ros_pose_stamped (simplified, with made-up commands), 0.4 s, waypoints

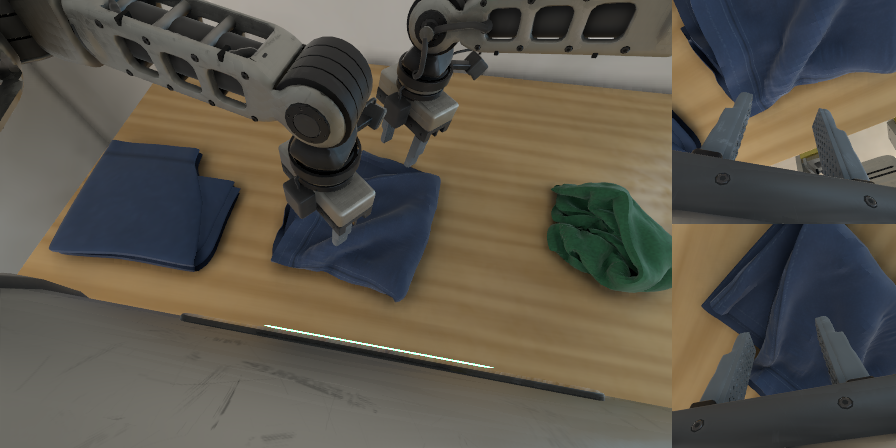R 468 -37 125, 2 3 -100, -71 -70 -4, 54. L 292 59 146, 2 3 -100, -67 -75 -4, 54. Base. Head 10 62. Camera 103 11 502, 46 8 -88, 17 -99 0
right_pose: {position: {x: 0.4681, y: -0.0366, z: 0.1254}, orientation: {x: -0.922, y: 0.388, z: -0.001, w: 0.019}}
right_gripper: {position: 0.0541}
left_pose: {position: {x: 0.2918, y: 0.0590, z: 0.1464}, orientation: {x: -0.934, y: 0.356, z: -0.003, w: 0.019}}
left_gripper: {position: 0.0540}
base: {forward: 0.0000, left: 0.0000, turn_left: 0.000}
head: {pan: 0.173, tilt: 1.083}

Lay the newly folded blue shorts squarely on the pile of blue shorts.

right_pose: {position: {x: 0.4679, y: -0.0742, z: 0.1010}, orientation: {x: -0.964, y: 0.260, z: -0.006, w: 0.049}}
right_gripper: {position: 0.0603}
left_pose: {position: {x: 0.2849, y: -0.0028, z: 0.1117}, orientation: {x: -0.970, y: 0.240, z: -0.007, w: 0.046}}
left_gripper: {position: 0.0602}
base: {forward: -0.0001, left: 0.0000, turn_left: 0.000}
head: {pan: 0.174, tilt: 1.082}
